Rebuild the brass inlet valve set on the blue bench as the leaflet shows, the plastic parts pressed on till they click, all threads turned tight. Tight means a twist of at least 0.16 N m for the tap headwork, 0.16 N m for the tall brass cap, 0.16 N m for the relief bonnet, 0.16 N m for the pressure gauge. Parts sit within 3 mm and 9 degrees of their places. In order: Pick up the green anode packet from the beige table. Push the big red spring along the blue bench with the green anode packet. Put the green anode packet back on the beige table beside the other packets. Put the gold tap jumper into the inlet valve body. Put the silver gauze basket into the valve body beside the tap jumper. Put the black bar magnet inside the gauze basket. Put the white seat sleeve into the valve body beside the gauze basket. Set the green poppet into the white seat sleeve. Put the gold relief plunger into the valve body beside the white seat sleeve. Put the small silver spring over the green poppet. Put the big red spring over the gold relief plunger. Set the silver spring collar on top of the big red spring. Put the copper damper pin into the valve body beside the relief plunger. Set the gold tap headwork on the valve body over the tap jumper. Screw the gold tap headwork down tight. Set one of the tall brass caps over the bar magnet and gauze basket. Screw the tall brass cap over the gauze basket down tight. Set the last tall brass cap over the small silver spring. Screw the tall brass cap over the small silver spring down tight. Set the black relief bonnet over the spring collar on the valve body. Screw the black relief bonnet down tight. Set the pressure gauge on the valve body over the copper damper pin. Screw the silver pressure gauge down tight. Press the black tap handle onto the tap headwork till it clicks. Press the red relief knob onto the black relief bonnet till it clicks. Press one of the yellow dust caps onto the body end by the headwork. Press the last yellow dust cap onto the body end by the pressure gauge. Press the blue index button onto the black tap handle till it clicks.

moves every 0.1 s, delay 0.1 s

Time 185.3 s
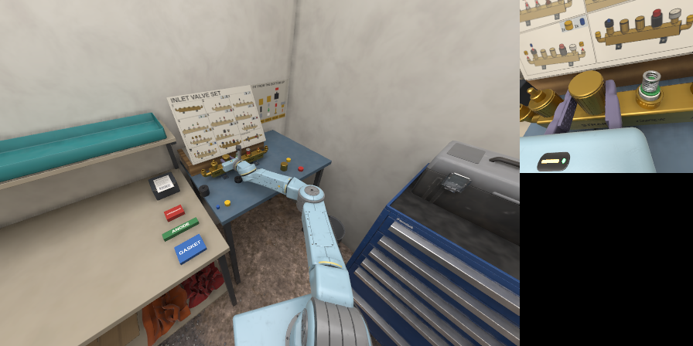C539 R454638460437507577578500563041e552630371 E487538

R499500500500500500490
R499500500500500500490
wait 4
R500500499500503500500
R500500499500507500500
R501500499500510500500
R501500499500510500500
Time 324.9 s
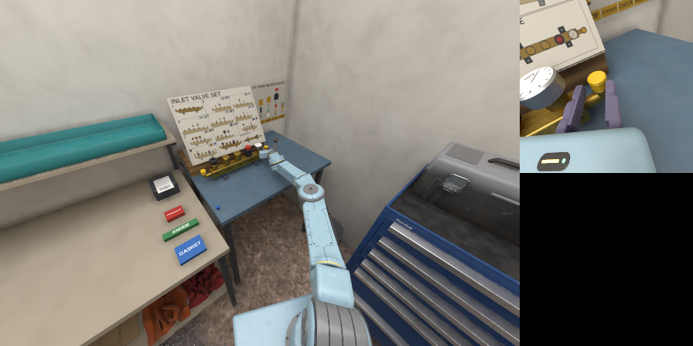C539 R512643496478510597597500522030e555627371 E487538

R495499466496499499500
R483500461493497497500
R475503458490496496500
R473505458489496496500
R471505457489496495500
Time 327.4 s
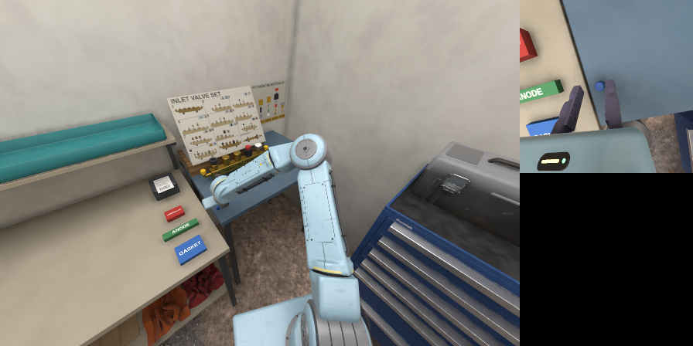C539 R454654387471584545584500555034e538567355 E487538

hold
hold
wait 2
R498504500500500500492
R497509500
R498511500
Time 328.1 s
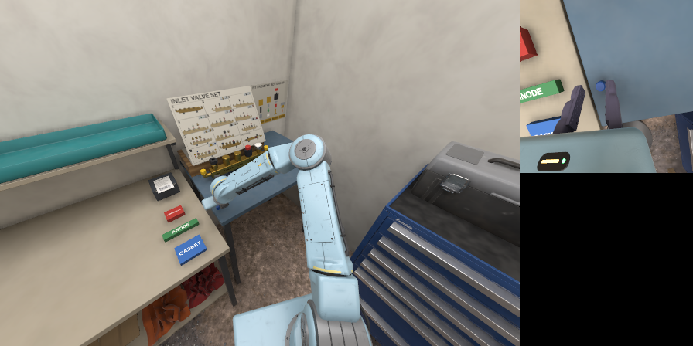C539 R453655387471585544584500555028e537567355 E487538

R499509500500500500494
R499506499
R498502499
R499500499
hold
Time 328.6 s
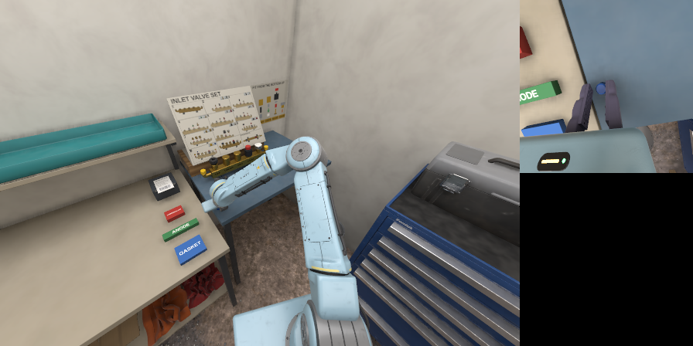C539 R452658387471585544584500555020e535570357 E487538

R500500500500500500479
hold
hold
hold
R500498501
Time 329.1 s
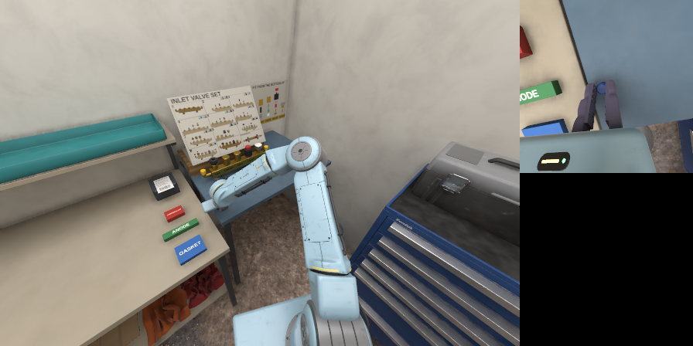C539 R452658387471585544584500555014e535570357 E487538

R499491505
R497483512e503496498
R494477525500499500500e503499500
R492474536e501503502
R491473541e498507504
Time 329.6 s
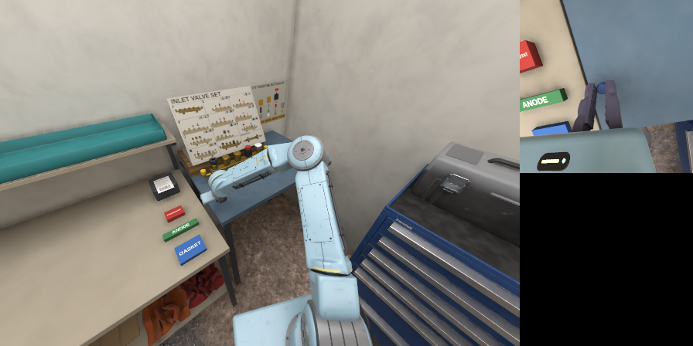C539 R450650395470585544583500555014e536569356 E487538

R490472542e496511506
R490472542501499500500e493514508
R491473542e490515508
R491473542e485516508
R490473541500499500500e480518507
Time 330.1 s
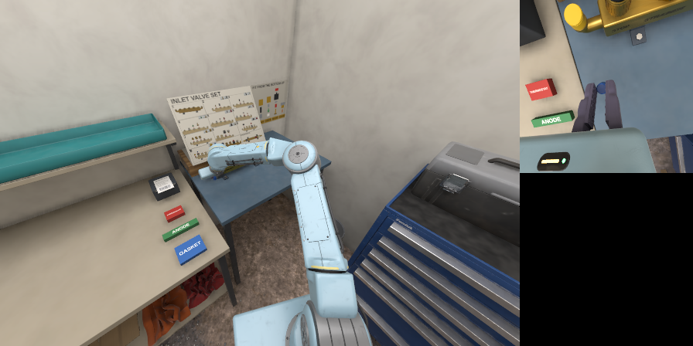C539 R444635418470585544583500556014e533575360 E487538

R490474540e476520506
R491475537
R493480531501500500500
R495486524
R496490520
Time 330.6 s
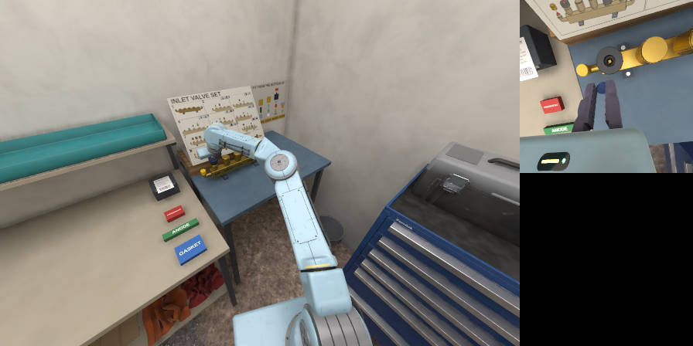C539 R439623436469585543582500557014e520585362 E487538

R495490519
R495495517
R497508511
R499518506
R501513503
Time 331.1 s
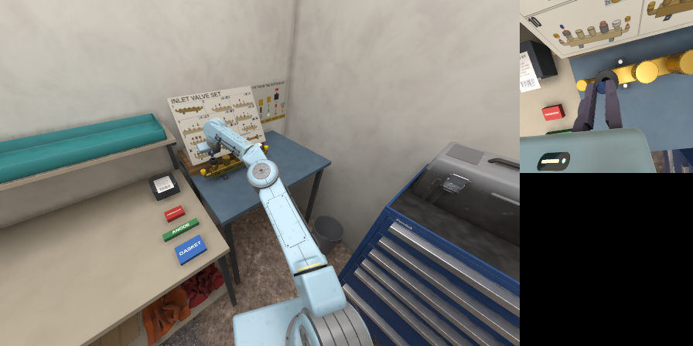C539 R437622444469585544582500557014e506593361 E487538

R500505500500499500500
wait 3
R500500500
hold
hold
R499504500
R499508501
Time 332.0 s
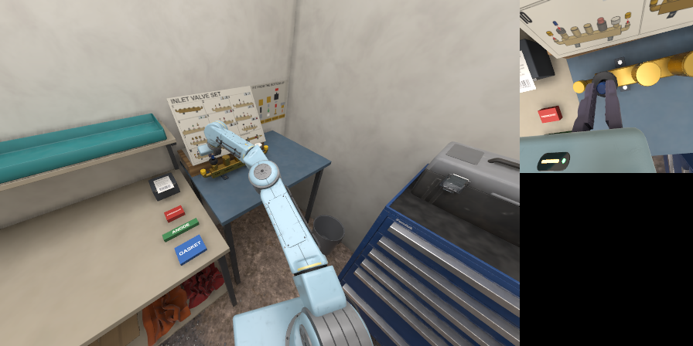C539 R437625445469585543581500558014e507594362 E487538

R499511501
R500511500
R499512500
R499511500
R499511500
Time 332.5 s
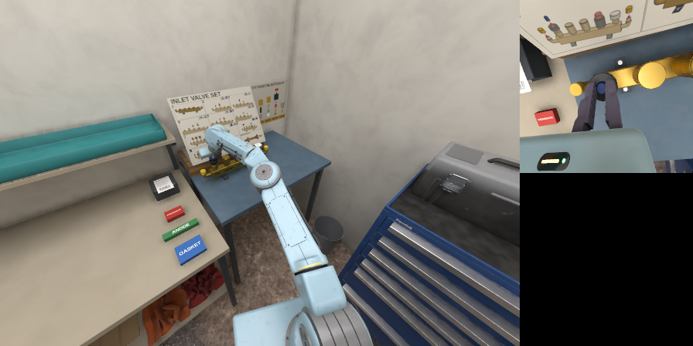C539 R437629445469584544582500558014e508595363 E487538

hold
hold
R499507500
R499503500
R499499499
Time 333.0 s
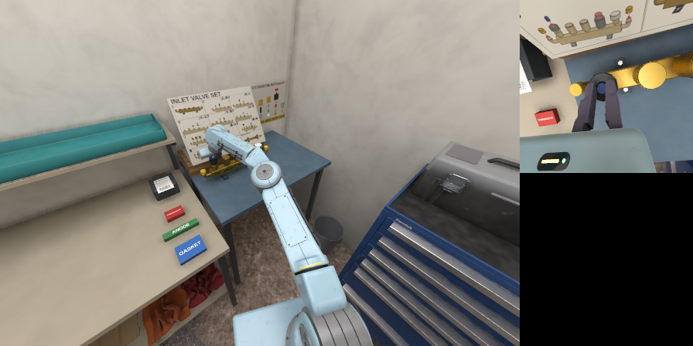C539 R437628445468584544582500558014e508595363 E487538

R499495499
R499494499
hold
hold
R499497499
R499499499
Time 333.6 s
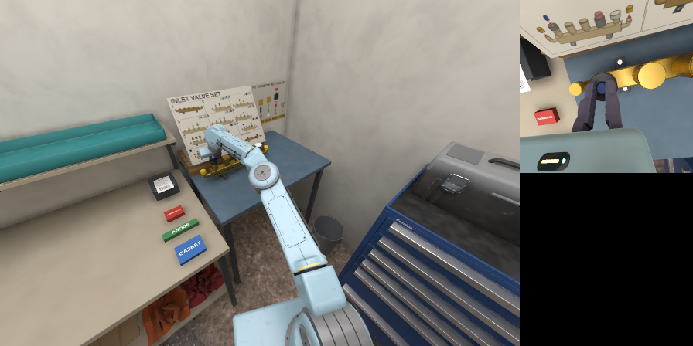C539 R437628445470585543581500558014e507596362 E487538

R499500499
R499500499500500500510
R499500499500500500508
hold
hold
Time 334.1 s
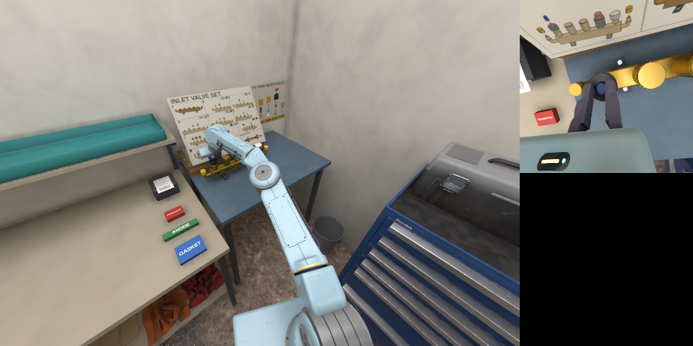C539 R437628445469585544582500558022e507595362 E487538

R499500499500500500503
R500500500
R501498500
R504492499501500501500
R508485498503500503540
